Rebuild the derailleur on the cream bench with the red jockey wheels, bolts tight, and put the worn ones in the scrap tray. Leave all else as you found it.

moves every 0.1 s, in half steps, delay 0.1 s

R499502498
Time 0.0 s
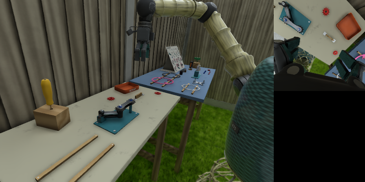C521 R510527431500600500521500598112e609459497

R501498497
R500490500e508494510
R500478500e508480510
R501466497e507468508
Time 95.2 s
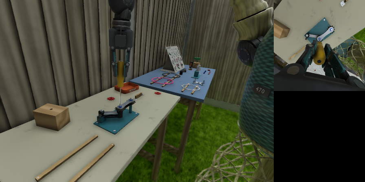C521 R488531382500600501600500509024e567395425

R502506499498408499500e480532585
R502506501498396499500
R502506501498396499500e477546597
R502506501498396499500
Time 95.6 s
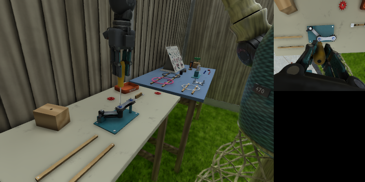C521 R488531382499600501572499570024e564401439

R502506501497394497500e477554589
R502506501499394496500
R503506503499394498500e478560578
R501506504499394498500
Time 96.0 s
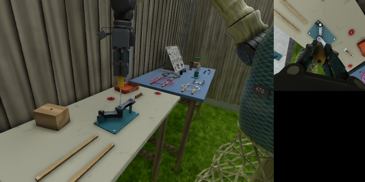C521 R488531382499600501500499600024e559410455

R500506506499394496500
R499506504499394496500e480558558
R501506502501394498500
R499506504501394498500e482554543
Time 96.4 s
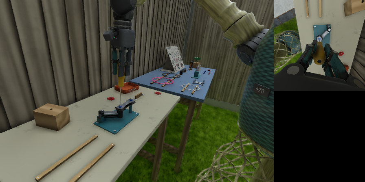C521 R488531383499600500428499570024e555423469

R499506504499394498500
R499506502499394498500e486550536
R499506502502396499500
R498506501502396499500e484542524
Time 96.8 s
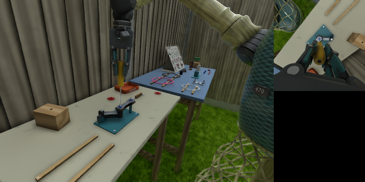C521 R488531383499600499400499497024e551433478

R496506501502394499500
R496506501502394499500e485540519
R496506501502394499500
R498504499502396499500e488536516
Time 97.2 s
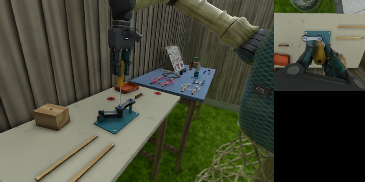C521 R487531383500600500432500426024e548442482

R498504499502394501500
R498504499500394500500e491532513
R498504499500400500500
R499504498500416500500e492526509
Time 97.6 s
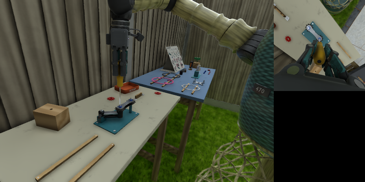C521 R487531382500600500506500400024e546450485

R499504498501438502500
R500504500501466502500
hold
hold
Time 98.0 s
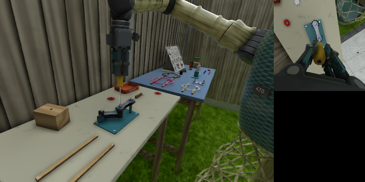C521 R487531382500600499543500410024e544453486

R498498501
R499492498502504499500
R499492498501516502500
R500494500501534502500e506488498
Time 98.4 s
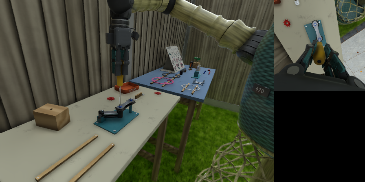C521 R487530382501600500540500408024e544453486

R502496499500560500500
R500498500500584500500e508474491
R499500498500594500500
R501498498500594500500e511468486
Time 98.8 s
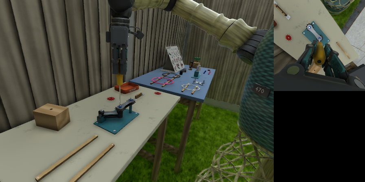C521 R487529382500600500490500400024e546449485

R502498499500596500500
R500498500500594500500e511466486
R500498500500594500500
R499498498500596500500e511464482
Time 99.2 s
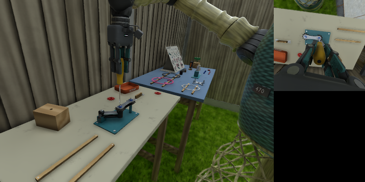C521 R487528382500600500427500432024e548442482

R501498498500596500500
R502498499500596500500e514462477
R500498500502596499500
R496496499502590499500e513462473
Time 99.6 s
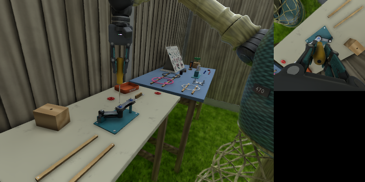C521 R487528382500600500400500500024e551434478

R480488496500560500500
R460480493500530500500
R450488494500524500500
R445500492501530502500
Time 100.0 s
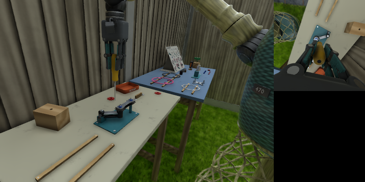C521 R481524381500600500408500539024e551428472

R441504491501534502500e475502466
R433506491501534502500e468506462
R422510490500534500500e464508457
R417512488500534500500e462512451
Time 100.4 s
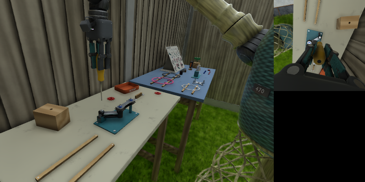C521 R467525380500600500421500561024e545428463

R415512488501534502500e462516449
R415512488501534502500e461518447
R414510491501534502500e461522447
R415512488501534502500e462526445
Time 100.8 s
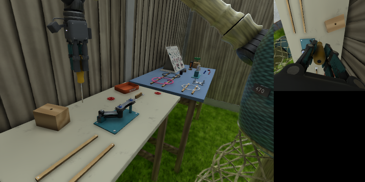C521 R448527377501600500440500580024e536433452

R421512488501532502500e465526448
R426510491501530502500e466526450
R437508492501526502500e472524456
R448508493501520502500
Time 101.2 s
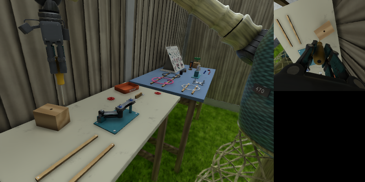C521 R430529375501600500461500592024e527439440

R456506494501516502500
R467506495501514502500
R480504498501510502500
R489502499
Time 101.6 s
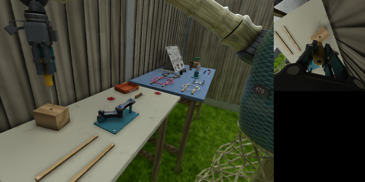C521 R421530373500600500473500596024e523444432

R496502499500502500500
hold
hold
hold
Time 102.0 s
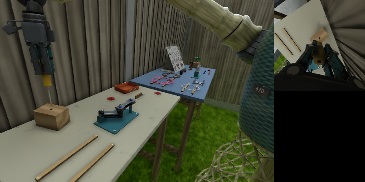C521 R420531373500600500474500597024e522445431

R500500500
hold
R499506498
R497512497
R497516497
R498518499
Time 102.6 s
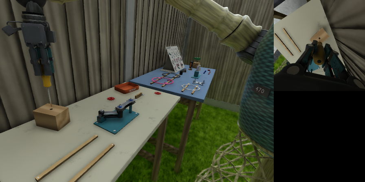C521 R420532373500600500474500597024e521446430

R498518501
R500516500
R500512500
hold
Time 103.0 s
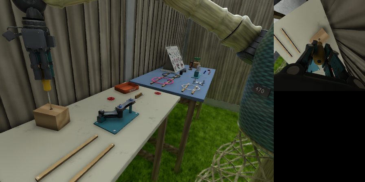C521 R420535373500600500474500597024e521447430

R501502498
R501502498
hold
R500514500
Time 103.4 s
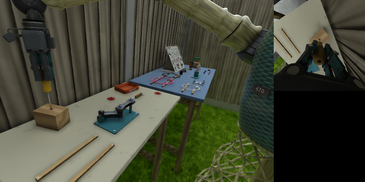C521 R420536373500600500474500597024e520448430

R500534500e494518508
R500550500
R500554500
R502544499
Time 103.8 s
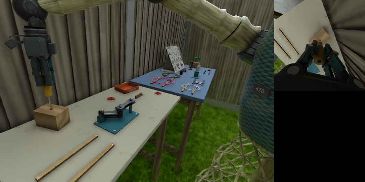C521 R419543373501600500474500597024e519451430

R502532499
R500518500501500502526
R500508500
hold
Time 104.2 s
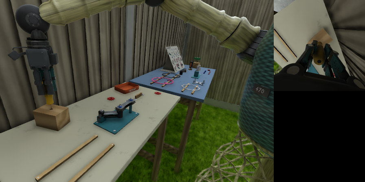C521 R419550373500600501474500597026e518454430

hold
hold
hold
hold
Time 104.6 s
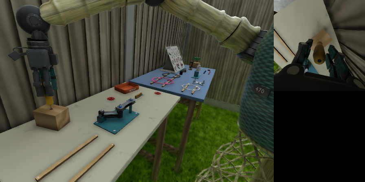C521 R420550373500600501474499597050e518454430

hold
R500470500
R500438500
R506418498500498500500e517466507
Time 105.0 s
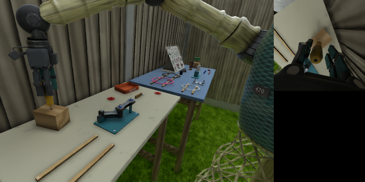C521 R419548373500600501474499597050e518452430

R517424501500496500488
R541460511500486500500
R572504518499476498500
R590528523499472498500e538470570
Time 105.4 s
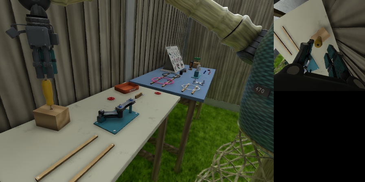C521 R424533374499600501469499595039e523444434

R595536523500470500500e539476572
R595540524500472500500e537480568
R597542523499472498500
R597542523499472498500
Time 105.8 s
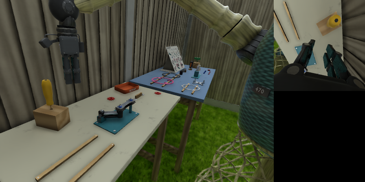C521 R444540379499600501449499586038e531438449

R594542522499474498500e533490555
R594540522499474498500e531496555
R595542524499474498500e530496551
R588538521499476498500e528496544
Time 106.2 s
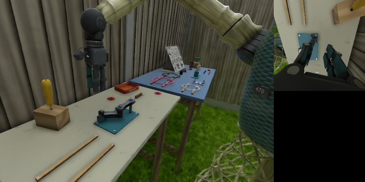C521 R466549385499600500432499574038e539435461

R583536519501476498500e526500538
R574532515501480498500e522502533
R560526513500484500500e519500528
R548522513500486500500
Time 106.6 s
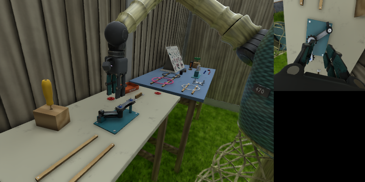C521 R484557389500600500420500561038e545435470

R538518509499490498500
R525514505499494498500
R516508504502496499500
R507504502502498499500
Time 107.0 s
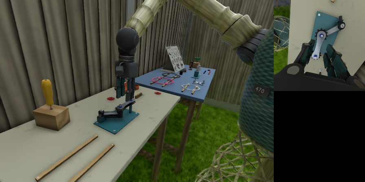C521 R493560391500600500416500554038e547435474

hold
hold
R506508506500500500478
R513512515
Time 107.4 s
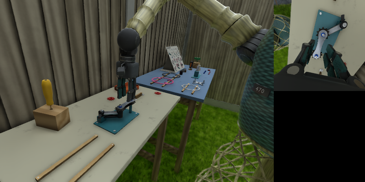C521 R493561392500600500415500553038e547435474

R512514519500498500500
R509514516
R505516509e502510512
R502514501
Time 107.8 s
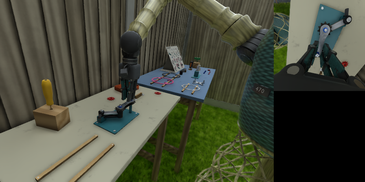C521 R496563396500600500415500552016e549435477

R500510500
hold
hold
R501502498500500500484
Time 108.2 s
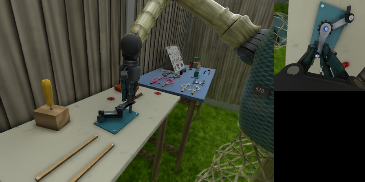C521 R496565396500600500415500552016e548437477

hold
R500502500
hold
hold
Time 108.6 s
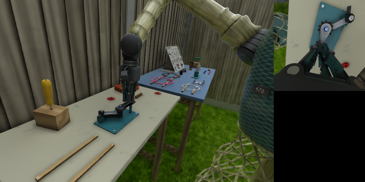C521 R496565396500600500415500552007e548437477

hold
R499496498
R501488498
R502480499
R501472502
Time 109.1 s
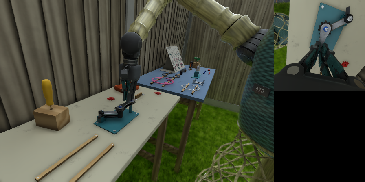C521 R496563396500600500415500552007e549436477

R502466514500492500500
R507466531499484498500e538500543
R514488554499476498500e541518561
R518516572500468500500e544530568
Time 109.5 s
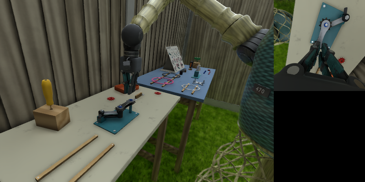C521 R497556401500600500411500545007e554434482

R519538584500468500500e544538570
R520546588502470499500e544542570
R520546586502472499500e543542564
R519546578502476499500e542538556
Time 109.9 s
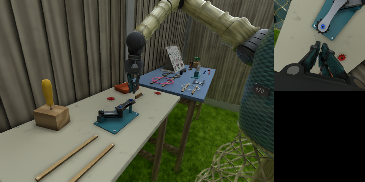C521 R501564419500600500403500522007e564443498

R516542568501480502500e539534547
R513534557501484502500e534528538
R511526545502486499500e527522527
R508520533502488499500e521518521
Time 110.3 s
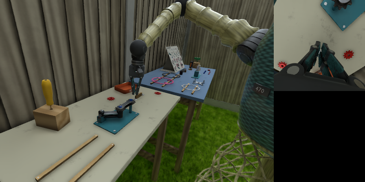C521 R504572434500600499400500508007e572451510

R505514524
R502510514500496500500
R502506506
hold
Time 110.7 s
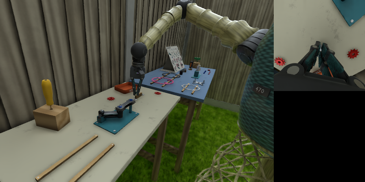C521 R505575439500600499400500502007e576455513

hold
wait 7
R511502515
R520504532
R524504539
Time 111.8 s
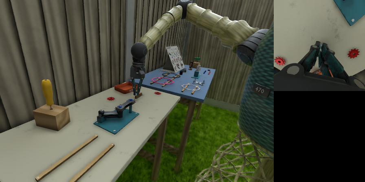C521 R506575440500600500400500502007e578455514

R524506539502500499500e545520530
R521510533
R516512526
R508510514
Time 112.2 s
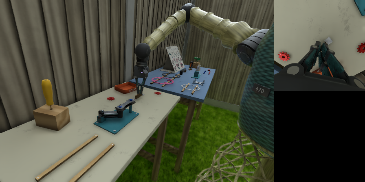C521 R511576449500600500400500502007e587460521

R503510503
R501510498
R499508498
hold
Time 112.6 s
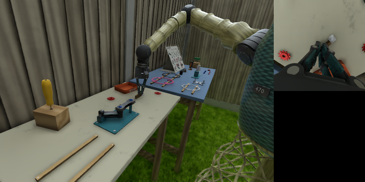C521 R512578451500600500400500502007e588461522

R500502500
hold
hold
R501506498
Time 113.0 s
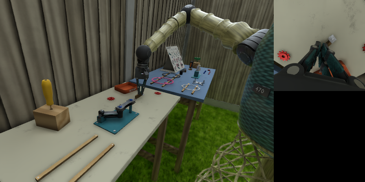C521 R512578451500600500400500502007e588461522

R501510498
R500512500
R500510500
R500506500
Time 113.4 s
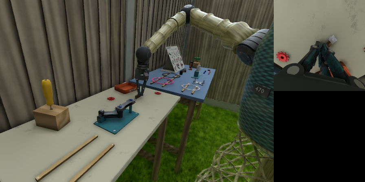C521 R512580451500600500400500502007e587461521

hold
hold
R500506500500500500510
R500506500500500500509
hold
